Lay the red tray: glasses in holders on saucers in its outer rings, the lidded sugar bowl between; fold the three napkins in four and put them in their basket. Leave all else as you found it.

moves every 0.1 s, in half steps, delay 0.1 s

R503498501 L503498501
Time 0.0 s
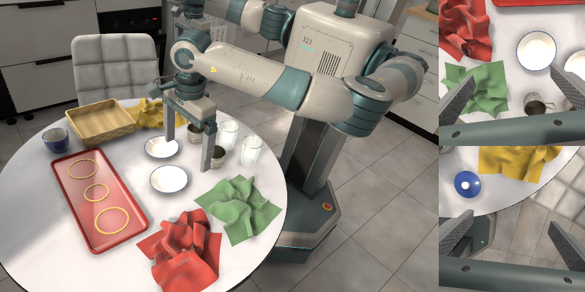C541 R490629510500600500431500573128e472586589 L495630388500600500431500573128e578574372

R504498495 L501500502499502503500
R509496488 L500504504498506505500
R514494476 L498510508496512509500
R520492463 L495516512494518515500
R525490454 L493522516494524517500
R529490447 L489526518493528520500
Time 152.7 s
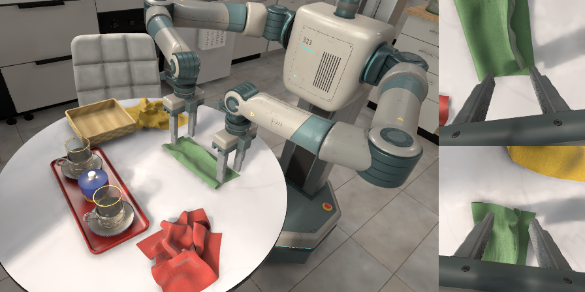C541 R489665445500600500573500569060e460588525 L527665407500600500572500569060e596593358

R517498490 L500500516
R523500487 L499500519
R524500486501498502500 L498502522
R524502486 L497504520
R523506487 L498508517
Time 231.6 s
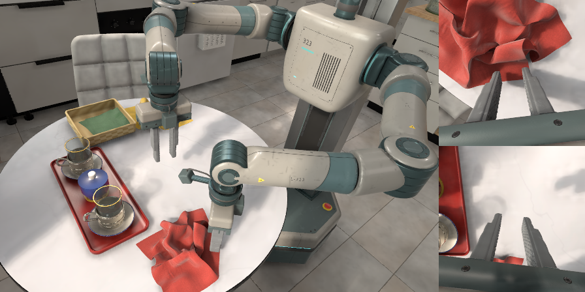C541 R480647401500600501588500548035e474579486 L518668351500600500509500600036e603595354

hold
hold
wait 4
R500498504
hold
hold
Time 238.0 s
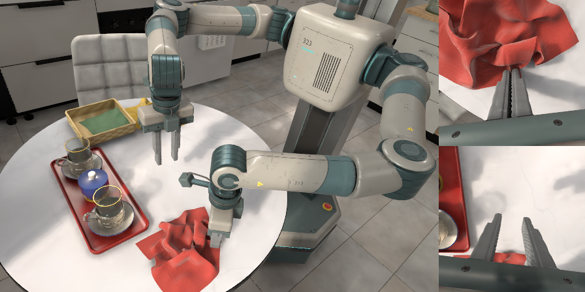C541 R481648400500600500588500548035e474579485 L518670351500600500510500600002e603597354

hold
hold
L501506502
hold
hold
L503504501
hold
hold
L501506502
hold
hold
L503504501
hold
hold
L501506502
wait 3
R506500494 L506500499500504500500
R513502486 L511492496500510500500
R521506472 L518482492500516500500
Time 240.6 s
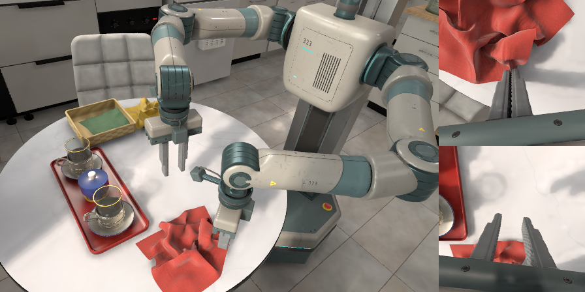C541 R488650390500600501588500548035e479581476 L523665348500600500529500596002e608595352

R541514447 L534490483500534500500
R539516448499502498500 L536492482499534498500
R539520448 L534492483499534498500
R539522451 L534492483499532498500
R536524454498500501500 L531492485500530500500
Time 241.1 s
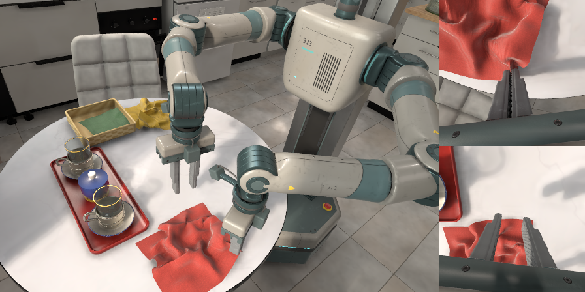C541 R496654379501600501588499547035e489583465 L530663343500600500551500586002e614594350

R532522459 L529492486500528500500
R527520466 L524494489500524500500e518494495
R521514477 L518494492500518500500
R512508489
hold
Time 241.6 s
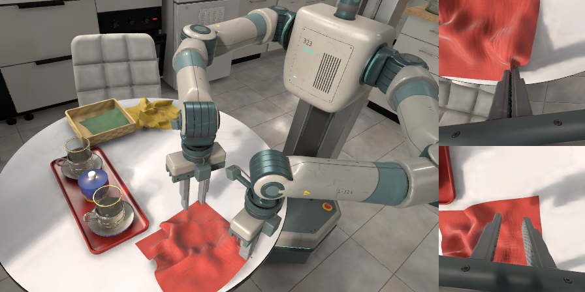C541 R502658371500600500588499547035e497587457 L535663341500600500565500576002e620593348

L501496502500502500500
R501498502
hold
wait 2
R502500508500496500500
R502504512500492500500
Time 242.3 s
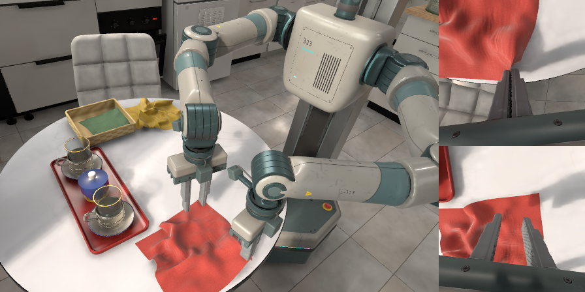C541 R503659370500600500588500547035e498587456 L536662340500600500566500575002e621592348

R505510520500486500500
R505514525500480500500
R508518530500476500500
R507522533500474500500
R509524532500476500500
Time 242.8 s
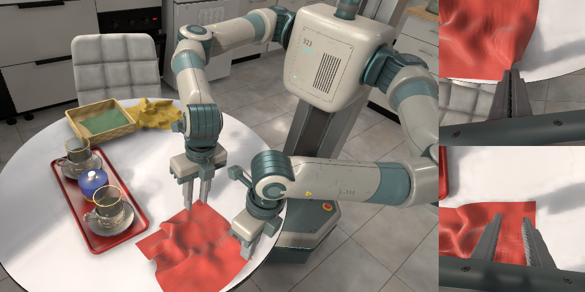C541 R504661374500600500582500558035e495588459 L535662340500600500566500575002e621592348

R508526530500478500500
R506528522
R503530514499492498500
R501526506
R500520504
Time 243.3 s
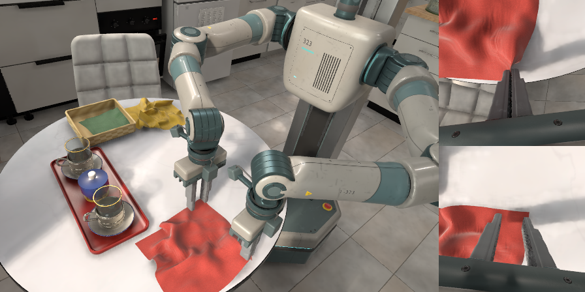C541 R505668379500600500574500567035e490591463 L535662340500600500566500575002e621592348

hold
R501504502
hold
hold
hold
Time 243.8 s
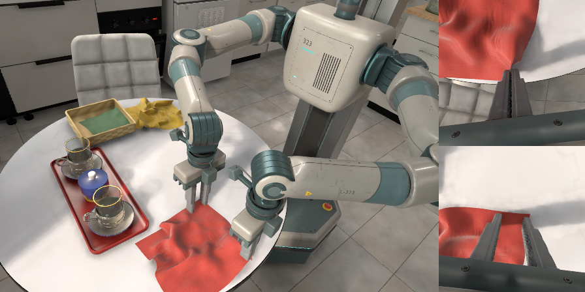C541 R505670379501600500574500567035e490593463 L535662340500600500566500575002e621592348

hold
R499500503
R499504503
R500506504
R502506503
R502508503
R501506502
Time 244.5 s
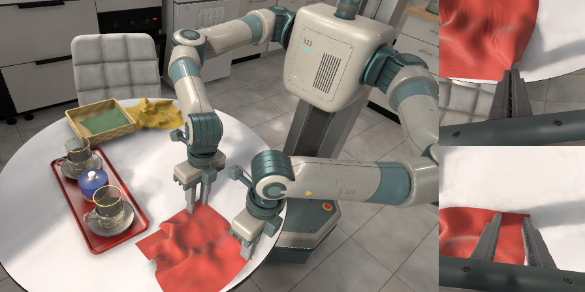C541 R505670379500600500574500567035e490593463 L536662340500600500566500575002e621592348

hold
hold
R500504504
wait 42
R502506503500500500490
R502506503500500500490
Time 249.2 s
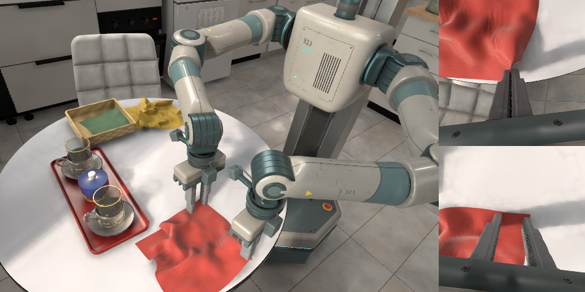C541 R505670379500600500574500567035e490593463 L536662340500600500566500575002e620592348

R502504503500500500490
hold
R499504503500500500490
R499504503500500500490
R499506503500500500497
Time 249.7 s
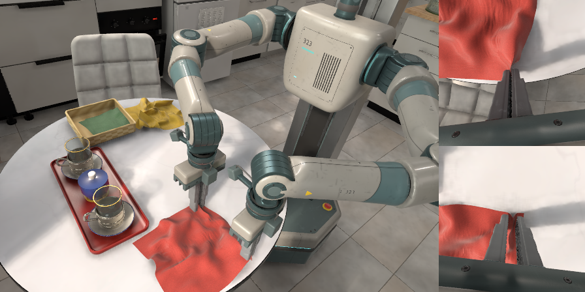C541 R505670379500600500574500567013e490593463 L535662340500600500566500575002e620592348

hold
R502504503
hold
R499504503500500500495
R499504503500500500495
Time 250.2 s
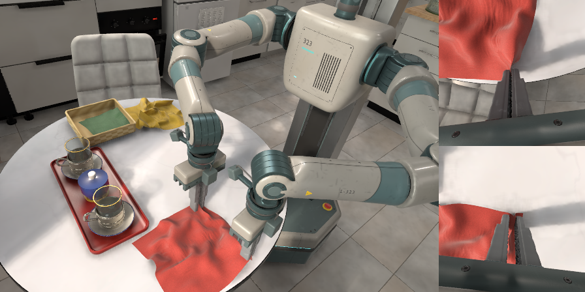C541 R505670379500600500574500567011e490593463 L535662340500600500566500575002e620592348

hold
hold
hold
hold
R500506504
hold
hold
R499504503
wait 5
R500506504
hold
hold
R499504503
hold
hold
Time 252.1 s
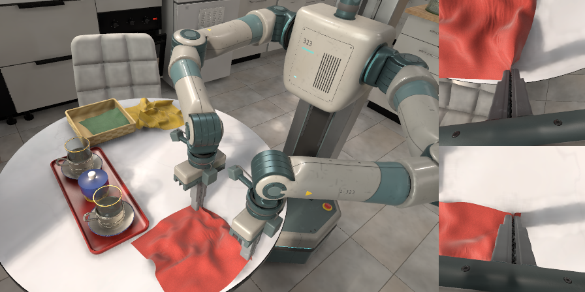C541 R505670379500600500574500567002e490593463 L536662340500600500566500575002e620592348

hold
hold
hold
R500506504
hold
hold
R499504503
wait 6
R500506504
hold
hold
R499504503
hold
hold
hold
hold
hold
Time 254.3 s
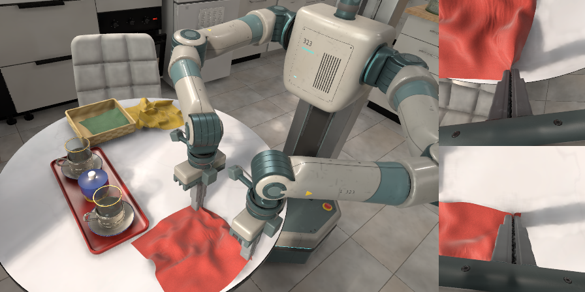C541 R505670379500600500574500567002e490593463 L536662340500600500566500575002e620593348

hold
R500506504
hold
hold
R499504503
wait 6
R501494506 L503490505500502500500
R502482508500498500500 L507478508500504500500
R501462511 L512462514500506500500
R502442512 L515448519500508500500
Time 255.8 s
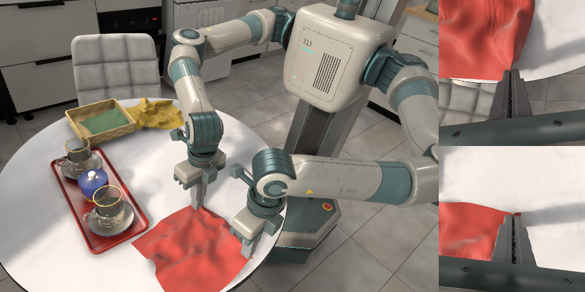C541 R505669379500600500574500568002e490593463 L536661341500600500567500574002e621592348

R503430517500498500500 L518438524500510500500
R504422519 L521432525500510500500
R505420520 L521430529500508500500
R508418526500498500500 L522432536500506500500
R512422533 L524434542
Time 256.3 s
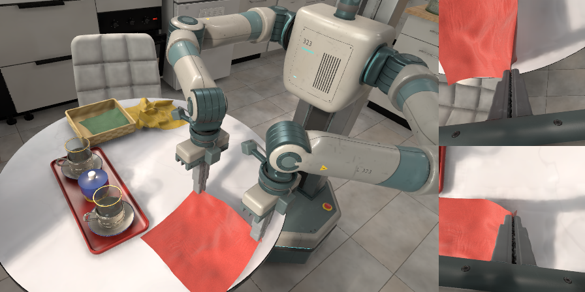C541 R505654382500600500573500568002e488585466 L540648345500600500572500570002e625587347

R515426540 L526436545e513468499
R517430546 L524436546e510462501
R519432549 L525438548e510466501
R522434552 L525438548
R521432550 L525438548
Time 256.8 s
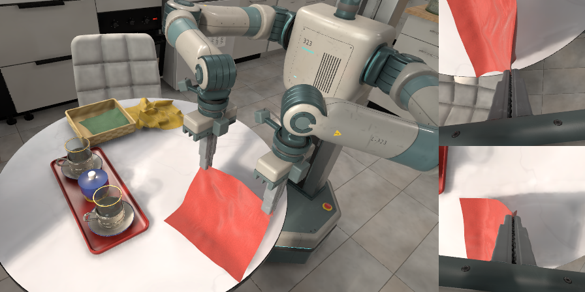C541 R509640391500600499572501569002e484576472 L545635354500600500573501569002e629579347

R522432552 L524438546
R520432551 L525438548
R521434553 L523440549
R521434553 L521442550
R517440555 L515452556
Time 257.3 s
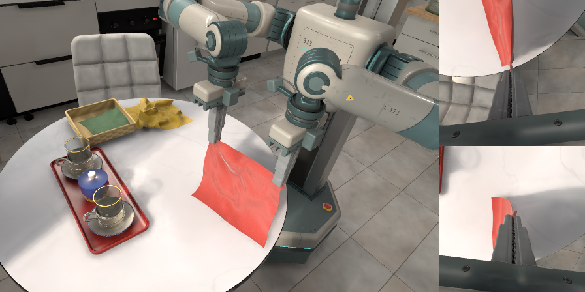C541 R513626401500600499572501569002e481567479 L550622364499600500573501569002e631573347

R513448559 L509460561
R506462568 L501472571e474478510
R498472574 L495480576e467478512
R492482580 L491486578e464478513
R490486584 L490488579
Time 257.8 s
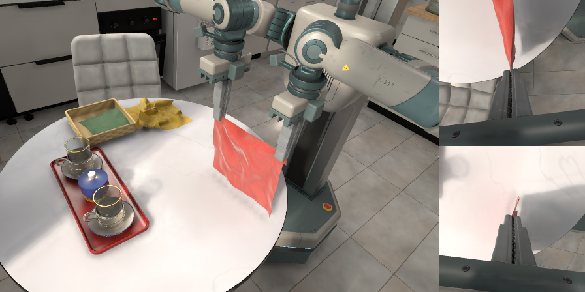C541 R514617414500600499572501569002e477561488 L550616377500600500573500569002e629568349

R489488587 L491490581
R488488585 L491490581
R488490585e475494569 L491490581
R488490585 L490490579
R488492585 L487492579
